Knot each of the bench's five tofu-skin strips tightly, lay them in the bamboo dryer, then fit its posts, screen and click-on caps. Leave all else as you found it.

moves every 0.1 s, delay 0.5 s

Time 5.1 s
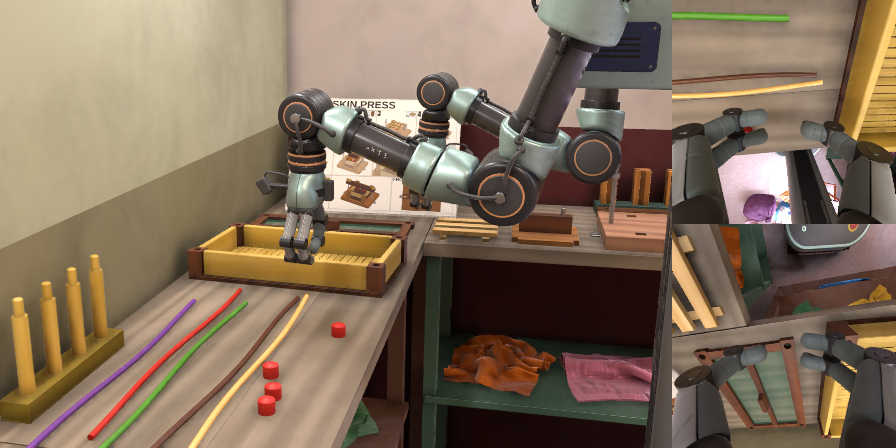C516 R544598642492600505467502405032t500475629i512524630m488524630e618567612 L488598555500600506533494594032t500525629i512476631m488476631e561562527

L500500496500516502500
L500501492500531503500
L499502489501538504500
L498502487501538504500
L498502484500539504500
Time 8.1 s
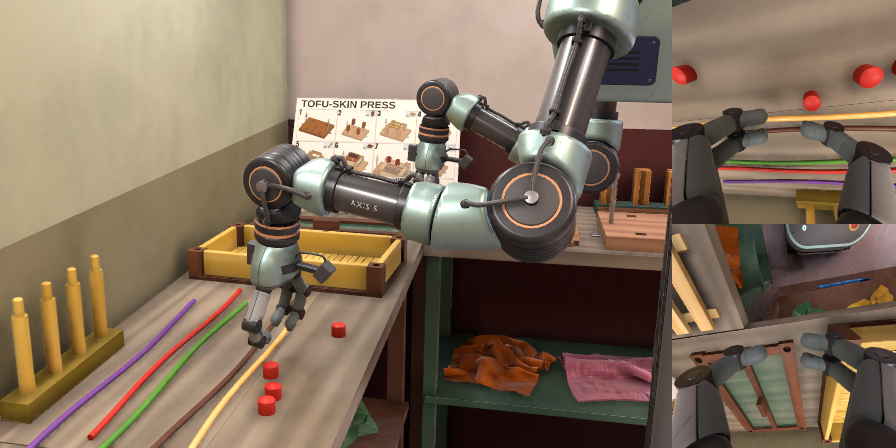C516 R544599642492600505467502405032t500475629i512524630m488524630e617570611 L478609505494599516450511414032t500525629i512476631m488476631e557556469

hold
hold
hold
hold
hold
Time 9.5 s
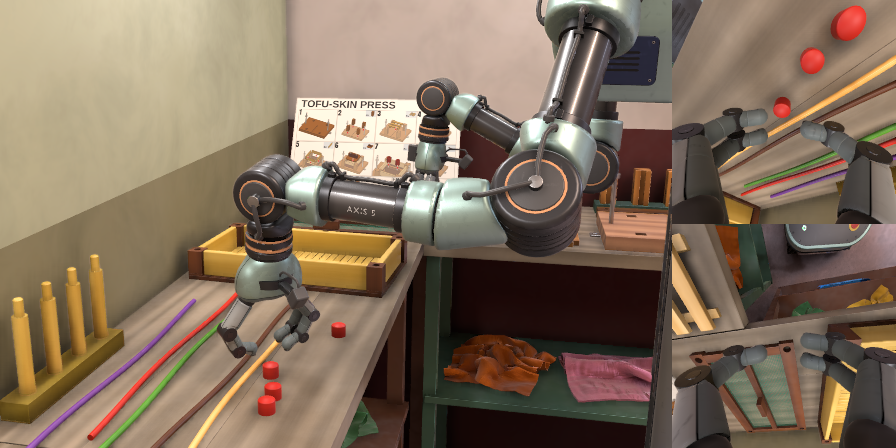C516 R544599642492600505467502405032t500475629i512524630m488524630e617570611 L477611497495598518415505447032t500525629i512476631m488476631e556552464

L501522503
L500520501
L501511500
L501503500
hold
L502500500500501500500t500497501i500504500m500504500
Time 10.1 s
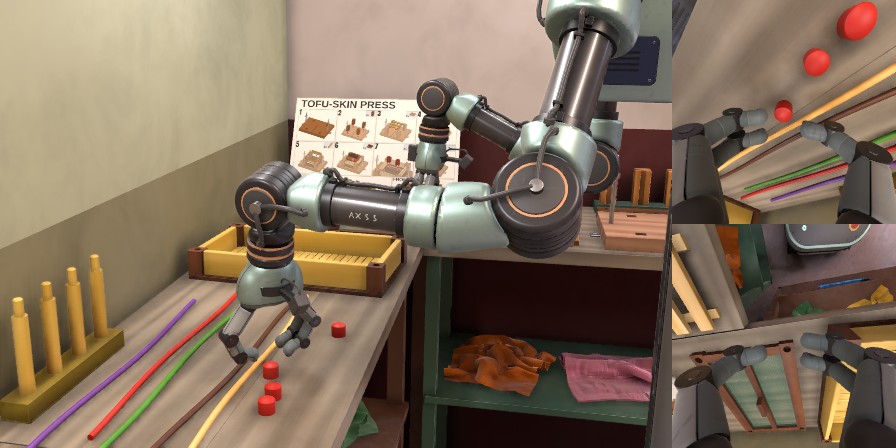C516 R544599642492600505467502405032t500475629i512524630m488524630e617570611 L477614498495598518415505447032t500525629i512476631m488476631e556554465

Lt500496501i500505500m500505500
Lt500496500i500505500m500505500
L502500501t500496500i500505500m500505500
Li500505500m500505500
Lt500497500i500505500m500505500
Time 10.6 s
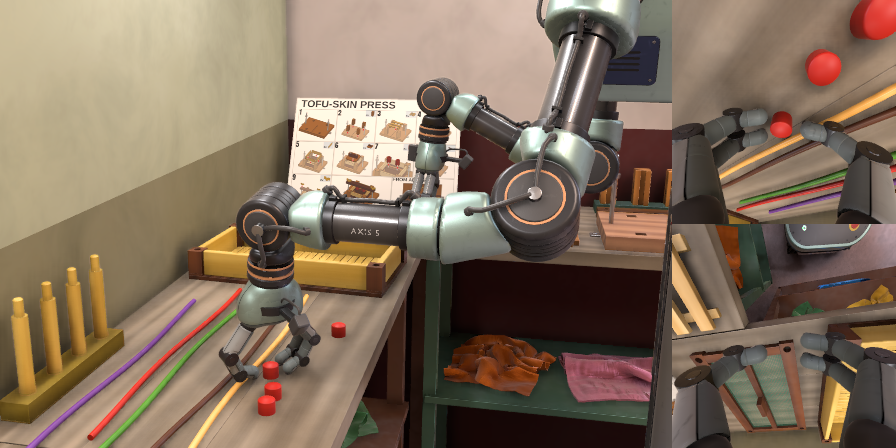C516 R544599642492600505467502405032t500475629i512524630m488524630e617570611 L477620498494598518415505447032t500525629i512476631m488476631e557556468

Lt500496500i500505500m500505500
Lt500496500i500505500m500505500
Lt500495500i500505500m500505500
Lt500498499i500502499m500502499
Lt500494496i500505497m500505497
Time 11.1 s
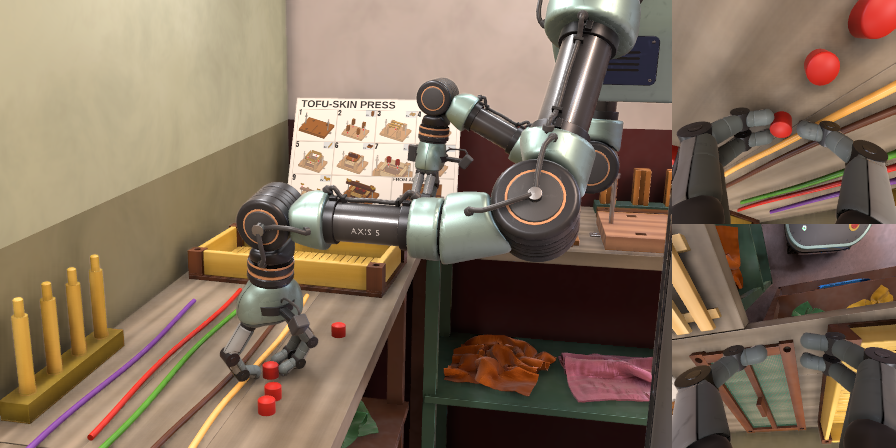C516 R544599642492600505467502405032t500475629i512524630m488524630e617570611 L477620498494598518415504447021t500521630i512483631m488483631e557556468

Lt500490495i500508496m500508496
Lt500489494i500509495m500509495
Lm500508496
hold
hold
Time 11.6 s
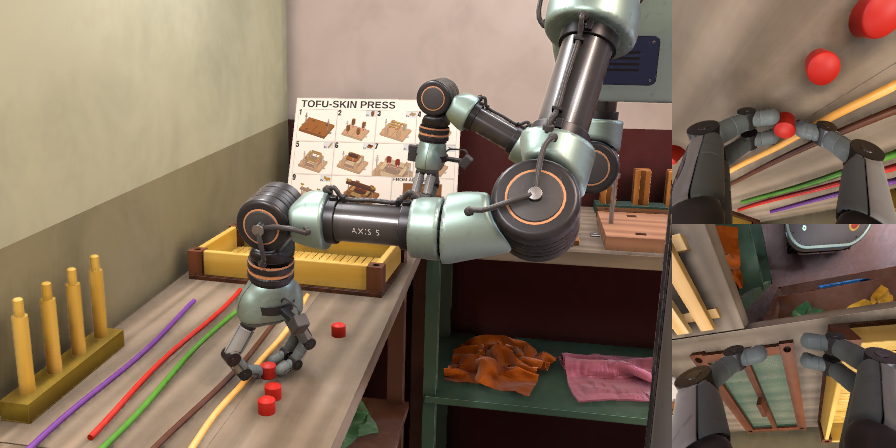C516 R544599642492600505467502405032t500475629i512524630m488524630e617570611 L477620498494598518415504447014t500519630i512487631m488488631e557556468

hold
hold
L501498500
L501489500
L502478503
L506472513
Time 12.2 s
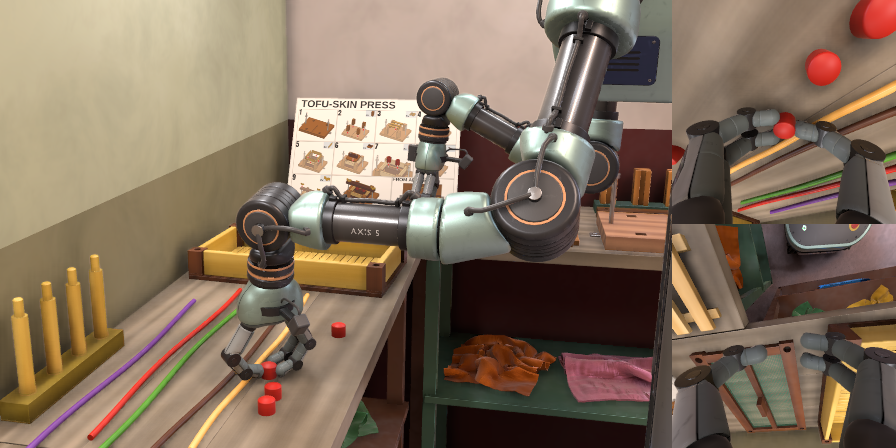C516 R544599642492600505467502405032t500475629i512524630m488524630e617570611 L477620498495598518415505448012t500518629i512488631m488489630e557556468

L511473525
L516483538
L518493547
L519498549
L520499551
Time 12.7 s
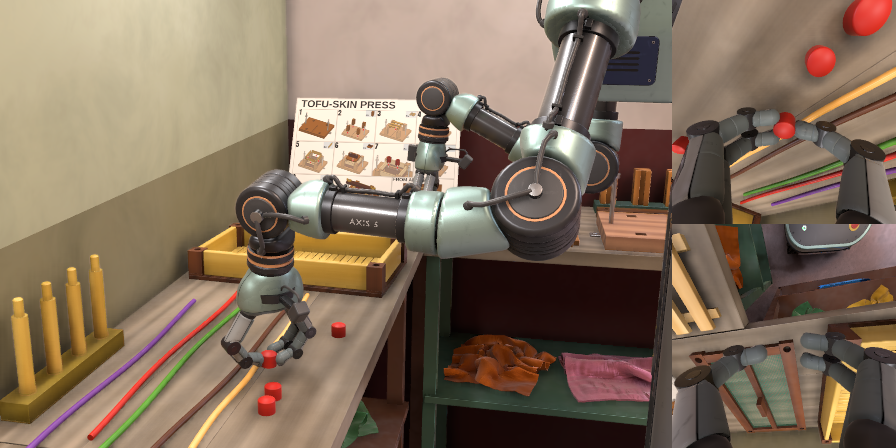C516 R544599642492600505467502405032t500475629i512524630m488524630e617570611 L477614499495598518415505447012t500518629i512488631m488489630e557555466

L519499549
L520499550
L520499550
L518502547
L514513537
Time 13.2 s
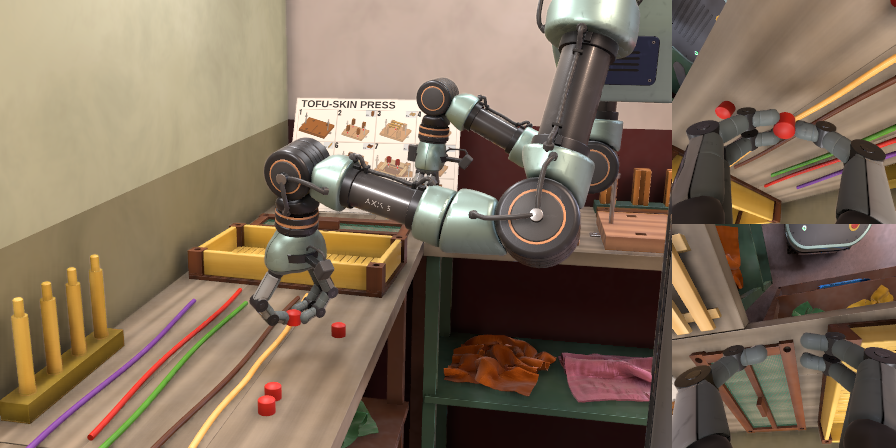C516 R544599642492600505467502405032t500475629i512524630m488524630e617570611 L485608520495598518415505447012t500518629i512488631m488489630e561562479

L510525525
L505527512
L501520503
L500511499
hold
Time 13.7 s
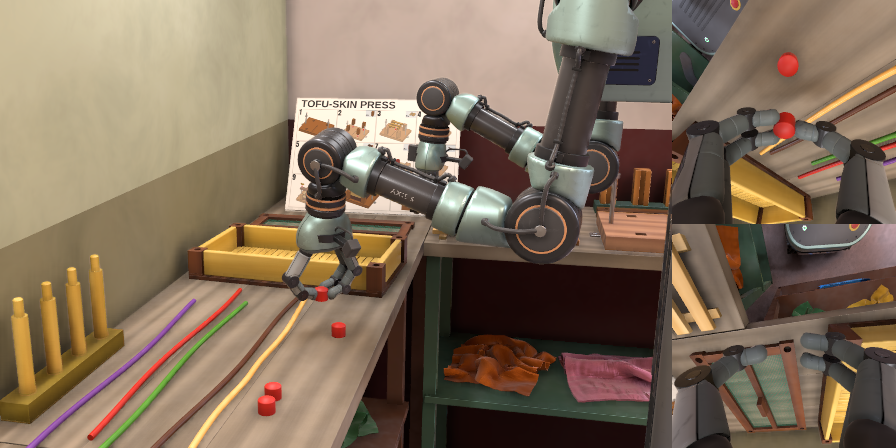C516 R544599642492600505467502405032t500475629i512524630m488524630e617570611 L494609546495598518415505447012t500518629i512488631m488489630e570569508

hold
Lt500492496i500507497m500506497
Lt500497499i500503499m500502499
Lt500501500i500499500m500499500
Lt500502500i500498500m500498500
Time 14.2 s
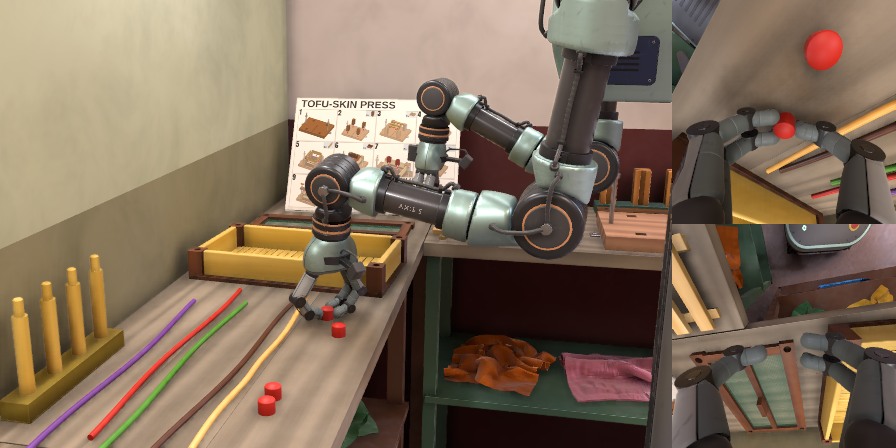C516 R544599642492600505467502405032t500475629i512524630m488524630e617570611 L496620551495598518415505447012t500518629i512487631m488489630e574570515

Lt500503500i500496500m500497500
Lt500504500i500495500m500496500
Lt500509500i500490500m500488500
Lt500505500m500490500
Lt500502500m500493500
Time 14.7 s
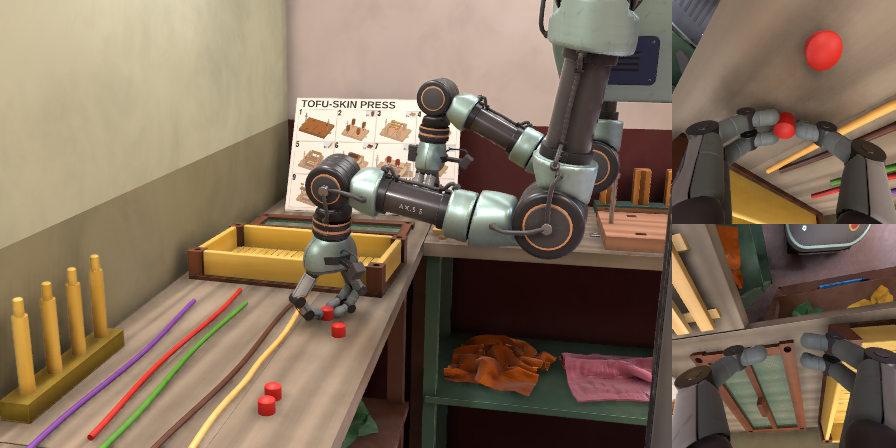C516 R544599642492600505467502405032t500475629i512524630m488524630e617570611 L496620551495598518415505447014t500519629i512487631m488488631e574570515

hold
hold
hold
hold
hold
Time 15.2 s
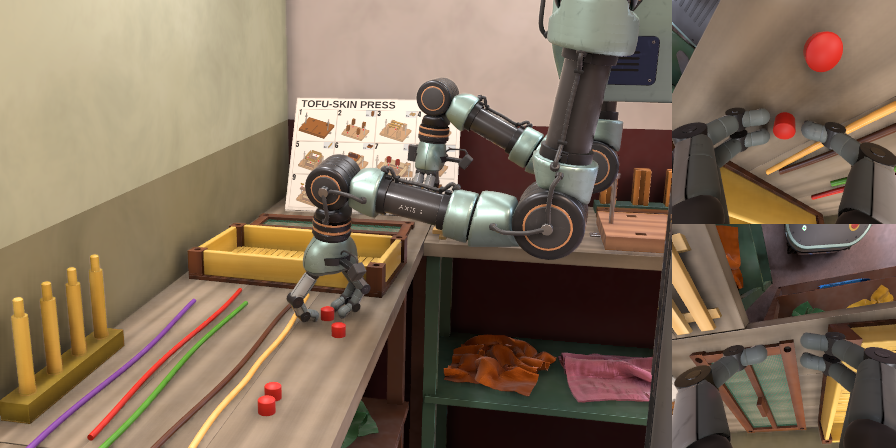C516 R544599642492600505467502405032t500475629i512524630m488524630e617570611 L496620551495598518415505447032t500526629i512477631m488477631e574570515

L501498500
L501492500
L501486500
L501479500
L501477499
L494482499500501500500
L484487498500503500500
L474488497500504500500
L467486497500504500500
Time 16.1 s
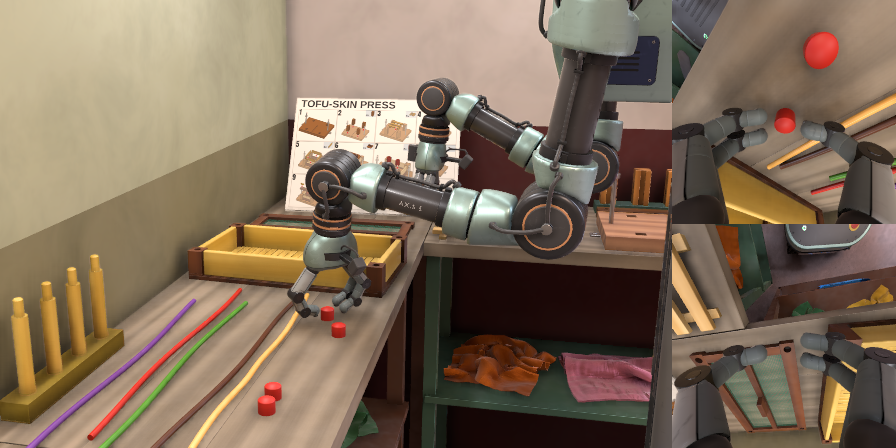C516 R544599642492600505467502405032t500475629i512524630m488524630e617570611 L496617551495598518415505447032t500525629i512476631m488476631e574570515

L464485497500504500500
L464485497500504500500
R501499500 L471487497500503500500
L480490498500503500500
L490494499
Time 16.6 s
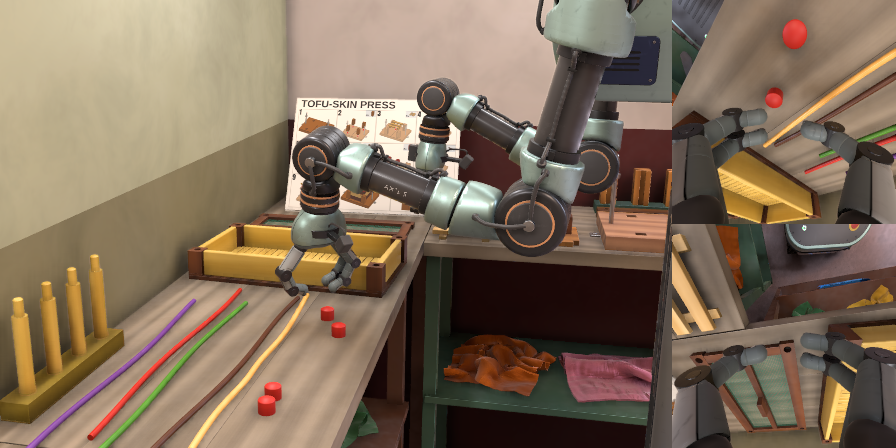C516 R544599642492600505467502405032t500475629i512524630m488524630e617570611 L490608550495598518413505450032t500525629i512476631m488476631e566568515

L498497500500501501500
L501499500
hold
hold
hold
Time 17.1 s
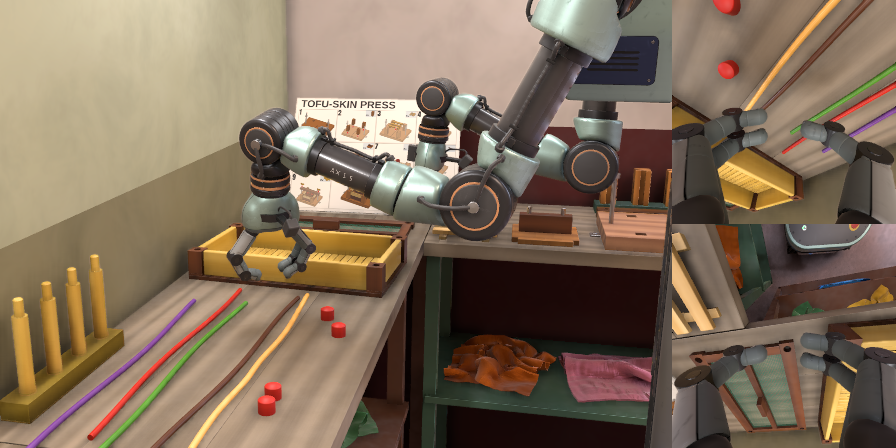C516 R543599642492600505467502405032t500475629i512524630m488524630e617570611 L473602549497598518410505456032t500525629i512476631m488476631e548563513

hold
L501500500
hold
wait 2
B499503501
B495512504
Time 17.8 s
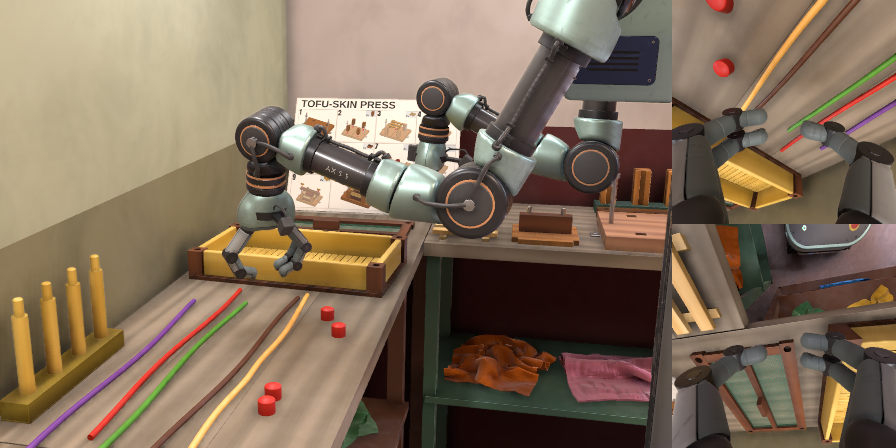C516 R544599642492600505467502405032t500475629i512524630m488524630e617570611 L472602549496598518410505457032t500525629i512476631m488476631e547563513

B489526508
L501499495 B484539513
B480549516
B478554518
B476557519
B477555519
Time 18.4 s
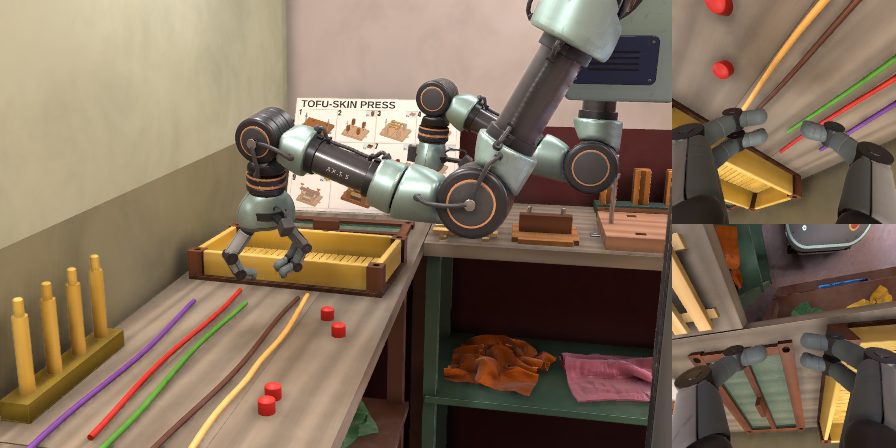C516 R543600641492600504468501405032t500475629i512524630m488524630e617570609 L472602547496598517410504457032t500525629i512476631m488476631e548563511

B478551517
B483542514
B487531511
B493518507
hold
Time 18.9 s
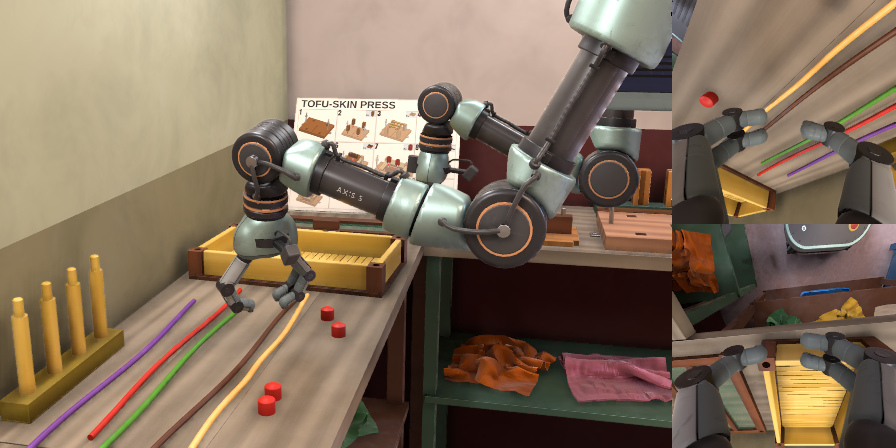C516 R541599607492600504473502404032t500475629i512524630m488524630e616570582 L475602510495598518413505451032t500525629i512476631m488476631e553563480

hold
hold
hold
hold
hold
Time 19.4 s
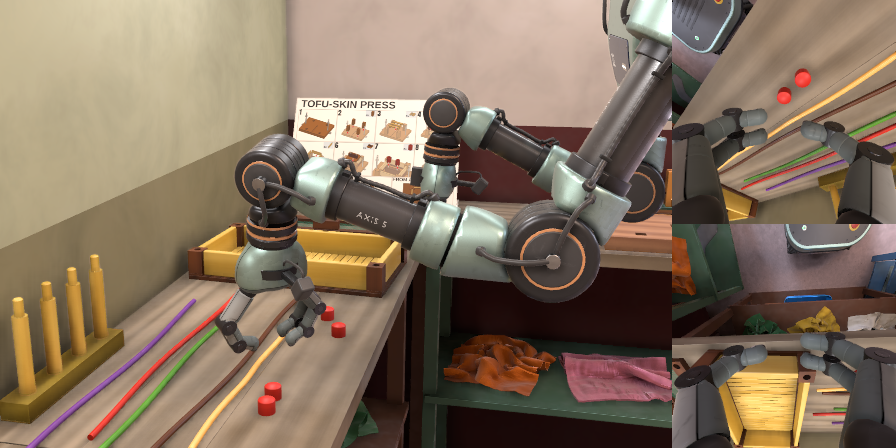C516 R540599581492600504478502402032t500475629i512524630m488524630e616570560 L479602480495598518415505447032t500525629i512476631m488476631e558563455

hold
hold
hold
hold
L501508499
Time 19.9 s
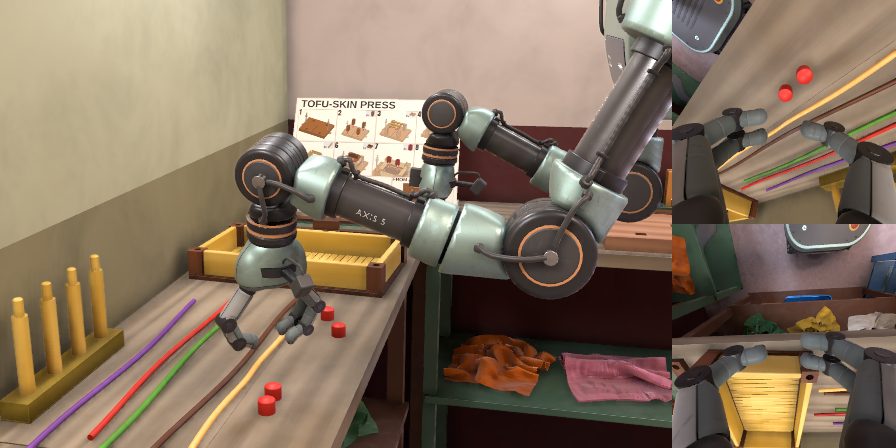C516 R540599583492600504478502402032t500475629i512524630m488524630e616570560 L479602482494598517415505447032t500525629i512476631m488476631e558563455

L501517499
L501520499
L500516500
L501509500
L501503500500500500500
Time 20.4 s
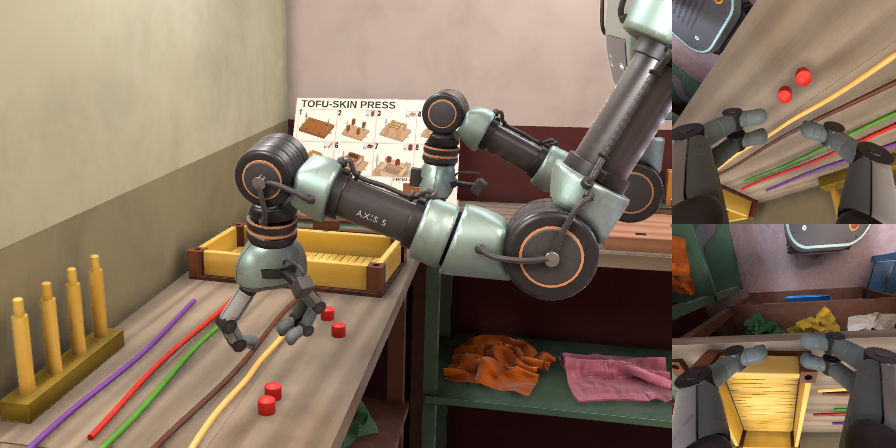C516 R540599583492600504478502402032t500475629i512524630m488524630e616570560 L479602482495598517415505447032t500525629i512476631m488476631e558563455

hold
hold
hold
hold
hold
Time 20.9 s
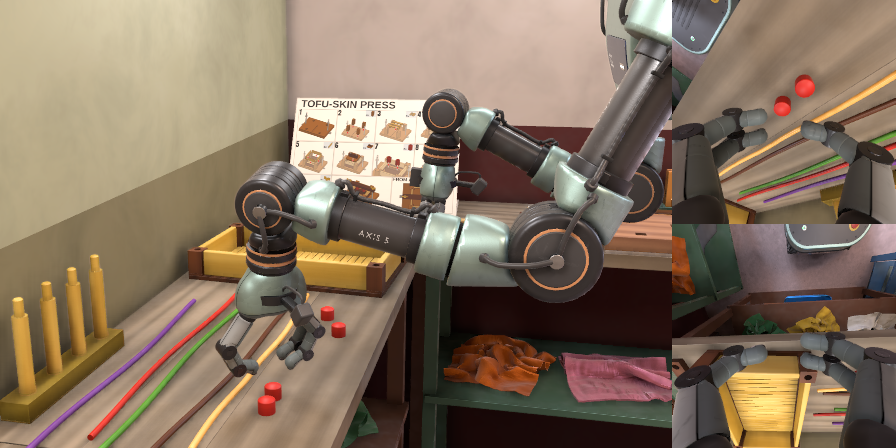C516 R540599582492600504478502402032t500475629i512524630m488524630e616570560 L479610481495598517415505447032t500525629i512476631m488476631e559563455

L501498500
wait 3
L501508501
L501518502
L501522502
L501520501
L501513500
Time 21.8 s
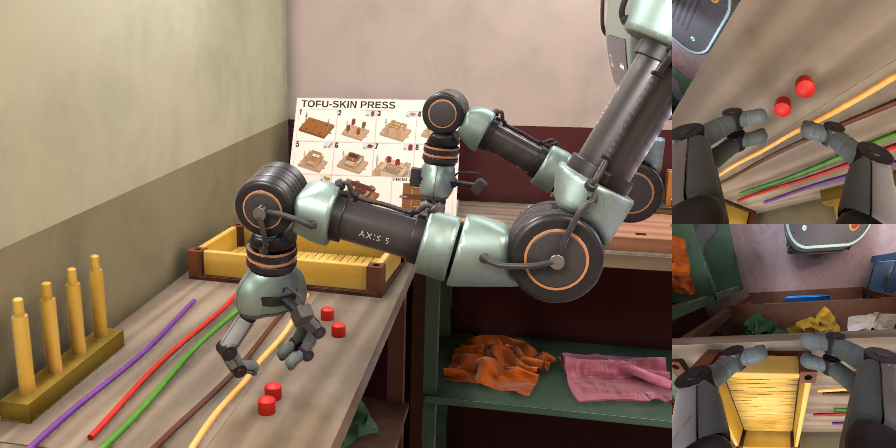C516 R540599582492600504478502402032t500475629i512524630m488524630e616570560 L479610481495598517415505447032t500525629i512476631m488476631e559563455

hold
hold
Lt500495500i500505500m500504500
Lt500494500m500505500
Li500505500m500505500
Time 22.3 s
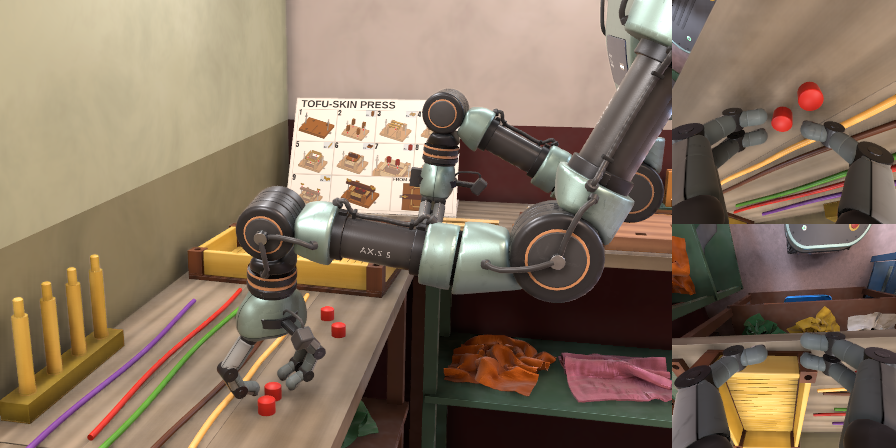C516 R540599582492600504478502402032t500475629i512524630m488524630e616570560 L479619482495598518415505447032t500525629i512476631m488476631e560563456

Lt500497500i500505500m500505500
Li500505500m500505500
Lt500498500i500505500m500505500
Lt500497500i500505500m500505500
Lt500496500i500505500m500505500
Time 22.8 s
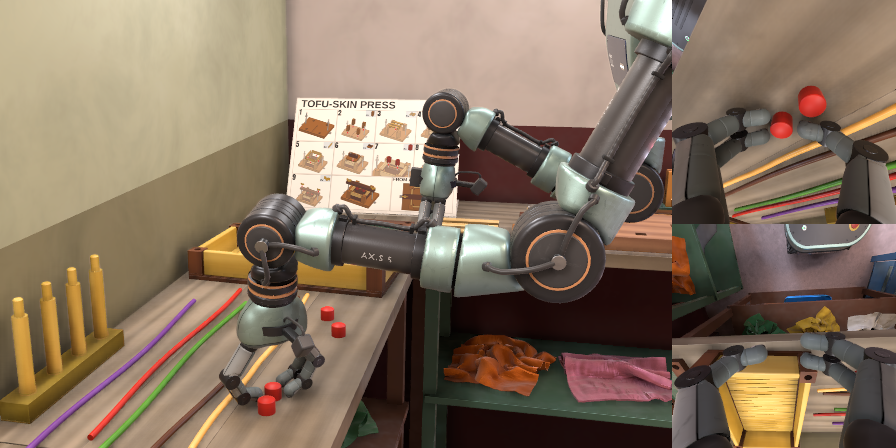C516 R540599582492600504478502402032t500475629i512524630m488524630e616570560 L479620482495598517415505447024t500521629i512480631m488479631e560563456

Lt500501500i500500499m500505500
Lt500499499i500502499m500501499
Lt500495496i500505497m500503497
Lt500492496i500506497m500504497
hold
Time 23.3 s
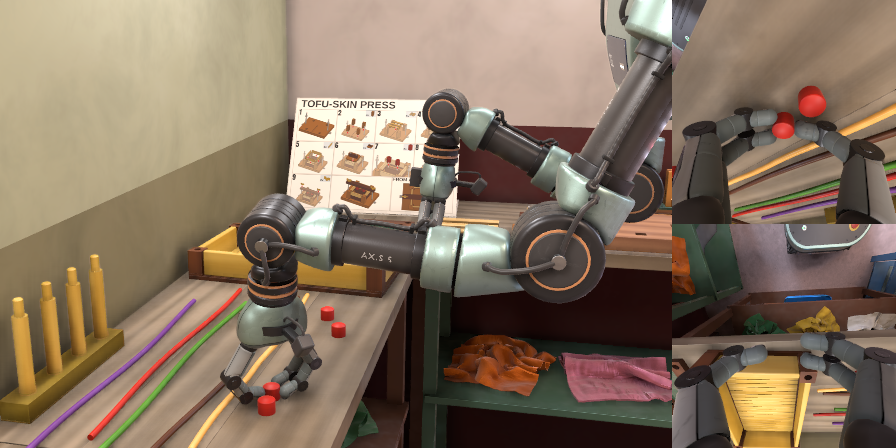C516 R540599582492600504478502402032t500475629i512524630m488524630e616570560 L479620482495598517415505447015t500518630i512486631m488486631e560563456

Li500507497m500505498
hold
Lt500493497
hold
hold
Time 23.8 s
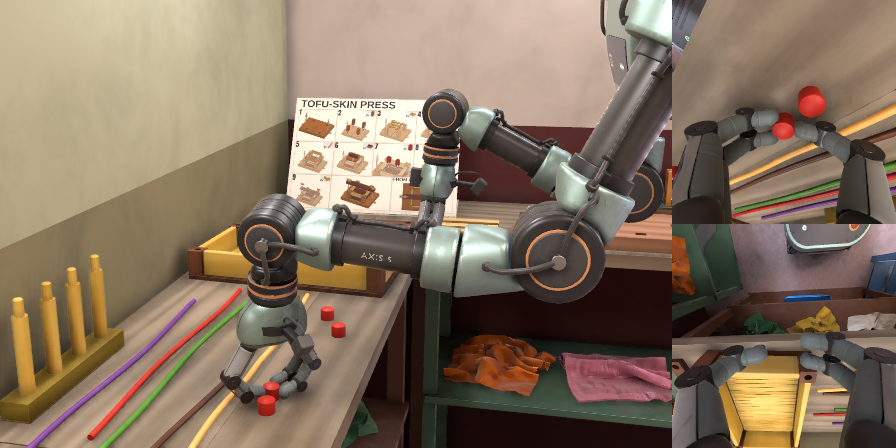C516 R540599582492600504478502402032t500475629i512524630m488524630e616570560 L479620482495598517415505447013t500517629i512486631m488488630e560563456

L501498500i500508496m500505498
L501490500
L502480499
L508473493t500492496m500506497
L516473485
L525483476i500509495
L530497470t500491496m500507497
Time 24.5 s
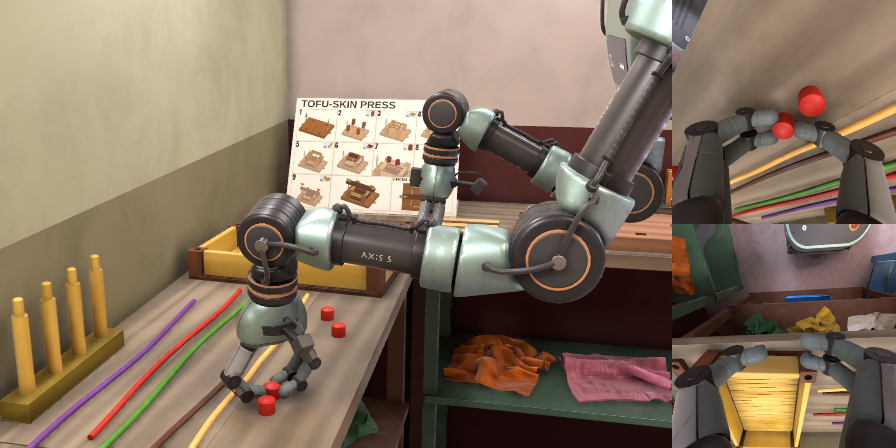C516 R540599582492600504478502402032t500475629i512524630m488524630e616570560 L479619482495598517415505447012t500517629i512486631m488488630e560563456

L525515476
L514525487
L506525495
L502519499
L501510500
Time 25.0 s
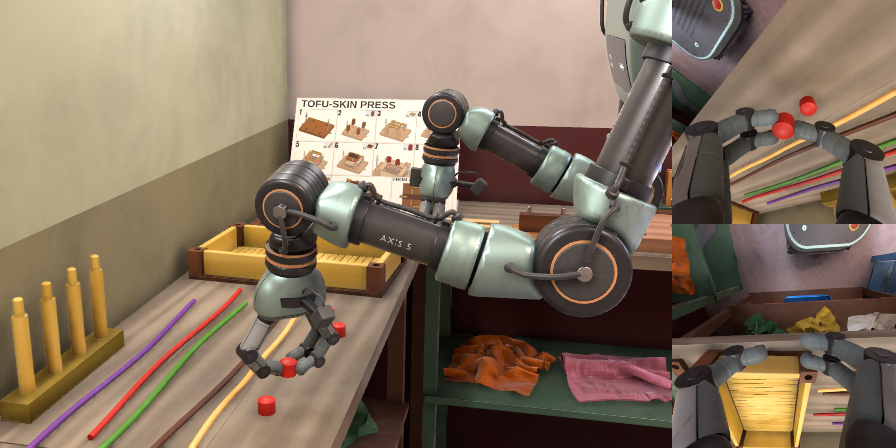C516 R540599582492600504478502402032t500475629i512524630m488524630e616570560 L487609475494598517415504447012t500517629i512486631m488488630e565565450

hold
hold
L501500500t500496498i500505498m500503499
Lt500500499i500501500m500501500
Lt500502500i500498500m500499500
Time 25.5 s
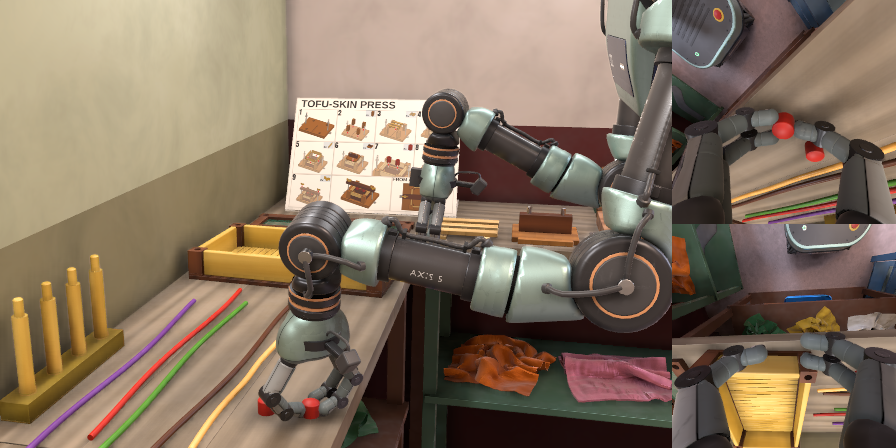C516 R540599582492600504478502402032t500475629i512524630m488524630e616570560 L492620470495598518415505447012t500517629i512486631m488488630e573567443

Lt500503500i500497500m500497500
Lt500503500i500495500m500496500
Lt500508501i500491500m500489500
Lt500506500
Lt500504500
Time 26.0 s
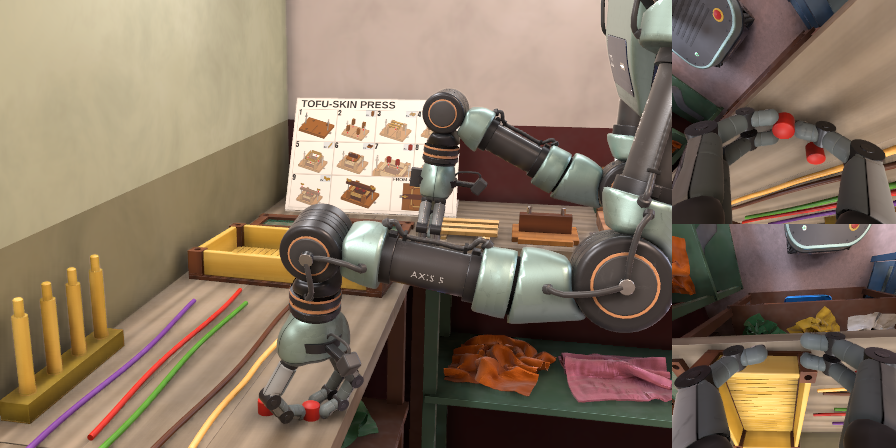C516 R540599582492600504478502402032t500475629i512524630m488524630e616570560 L492620470495598517415505447014t500518629i512486631m488488631e573567443

hold
hold
Lt500499500
hold
hold
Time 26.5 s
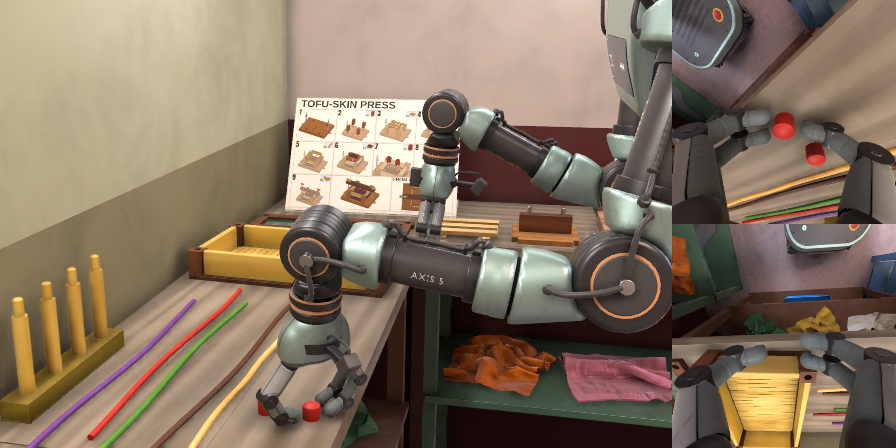C516 R540599582492600504478502402032t500475629i512524630m488524630e616570560 L492620469495598517415505447030t500525629i512477631m488478631e573567443

hold
L501495500
L501489500
L501482500
L501477500
L496479501
L488488503
L480496504
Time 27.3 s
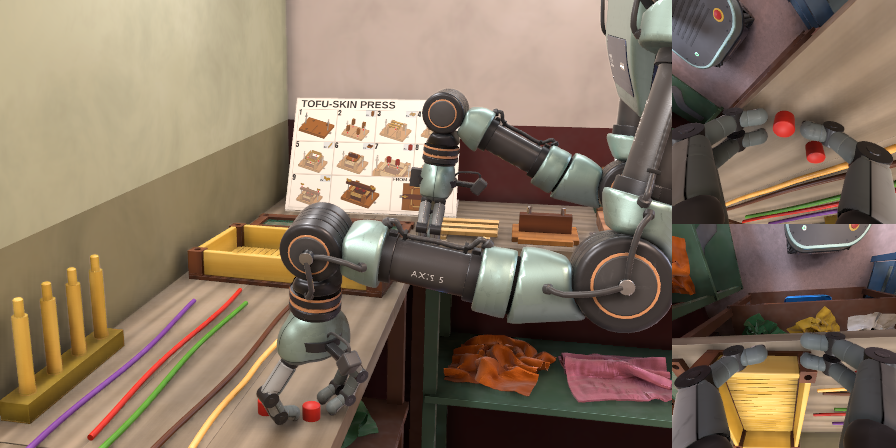C516 R540599582492600504478502402032t500475629i512524630m488524630e616570560 L492619469495598517415505447032t500525629i512476631m488476631e573567443

L474498505
L474498505
L479498504
L488498502
L496498501
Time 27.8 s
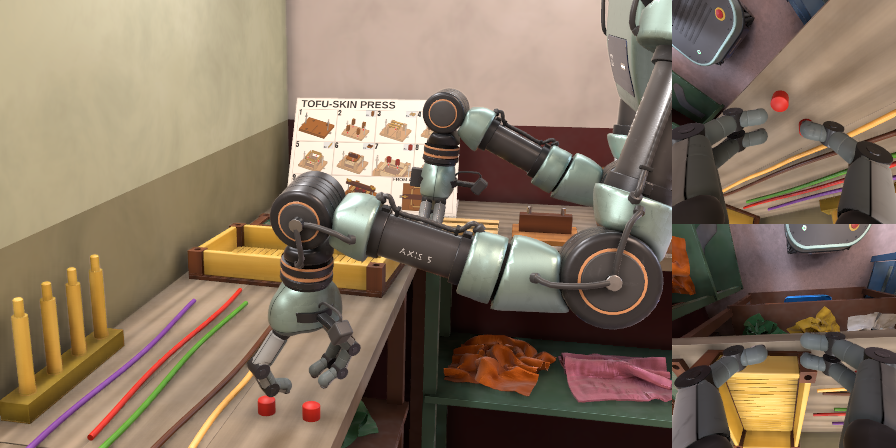C516 R540599582492600504478502402032t500475629i512524630m488524630e616570560 L488611470495598517415505447032t500525629i512476631m488476631e569566442

hold
hold
hold
hold
L501508502
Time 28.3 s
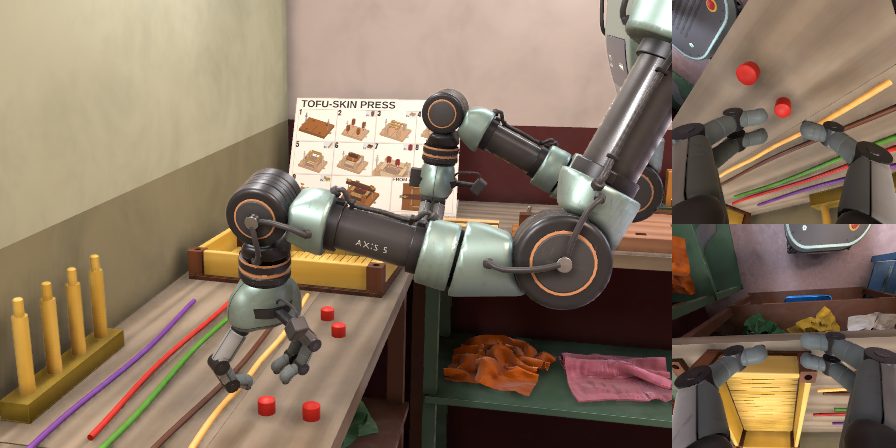C516 R540599582492600504478502402032t500475629i512524630m488524630e616570560 L478610472495598517415505447032t500525629i512476631m488476631e558563447

L502518503
L502523502
L501520501t500496500i500505500m500504500
L501512500t500495500m500505500
Li500505500m500505500
Lt500497500i500506500m500505500
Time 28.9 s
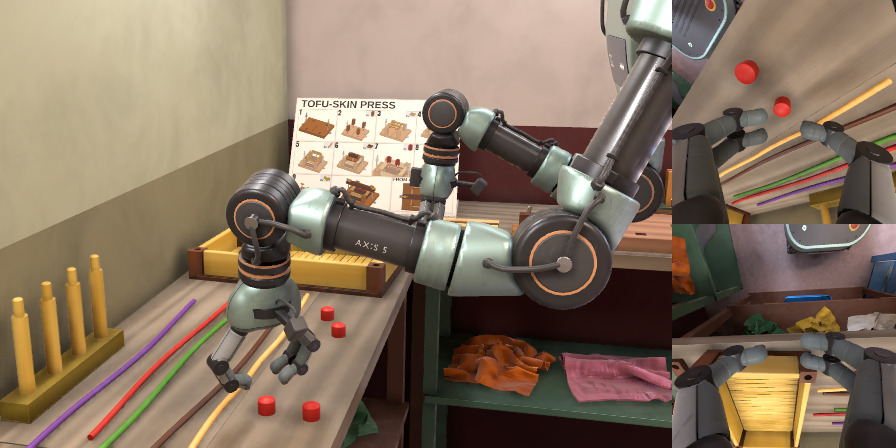C516 R540599582492600504478502402032t500475629i512524630m488524630e616570560 L477612472495598517415505447032t500525629i512476631m488476631e558563447

Li500505500m500505500
Lt500498500i500506500m500505500
Lt500497500i500506500m500505500
Lt500496500i500506500m500505500
Lt500501500i500500499m500505500
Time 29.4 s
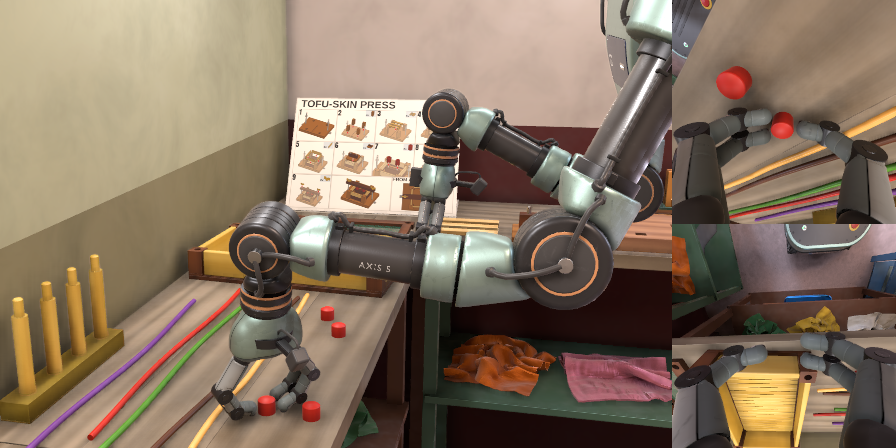C516 R540599582492600504478502402032t500475629i512524630m488524630e616570560 L478620473495598518415505447023t500521629i512480631m488480631e559563448

Lt500500499i500502499m500501500
Lt500496497i500505497m500502498
Lt500491496i500507497m500504497
hold
Li500508496m500505497
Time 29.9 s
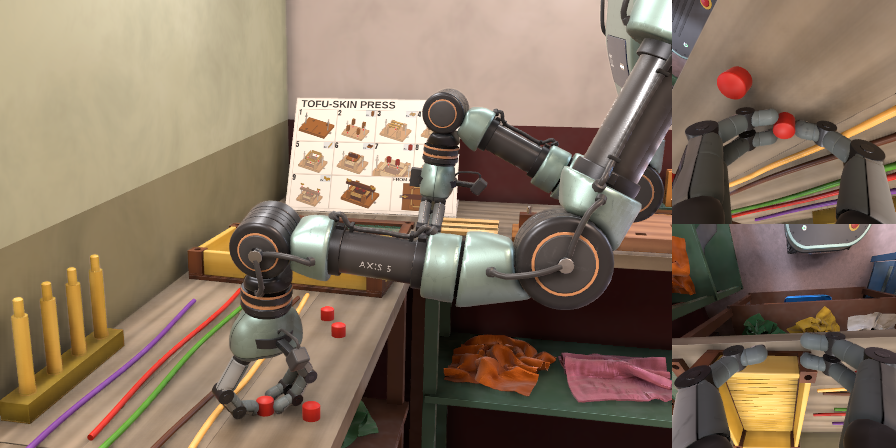C516 R540599582492600504478502402032t500475629i512524630m488524630e616570560 L478620473495598517415505447015t500518630i512486632m488487631e559563448

hold
L501500500
Lm500505498
hold
L501499500
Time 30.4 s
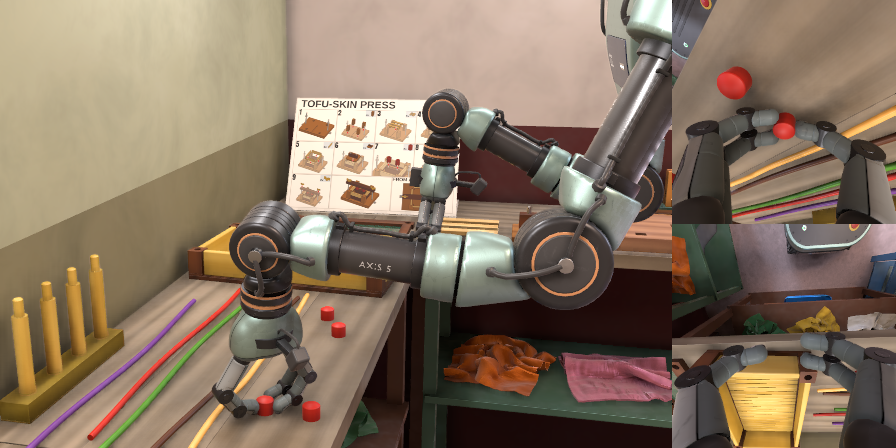C516 R540599582492600504478502402032t500475629i512524630m488524630e616570560 L478620473495598517415505447013t500518629i512487632m488488630e559563448

L501493500
L501486500500498500500
L501479498500488500500
L503475495500476500500
L507479486500468500500
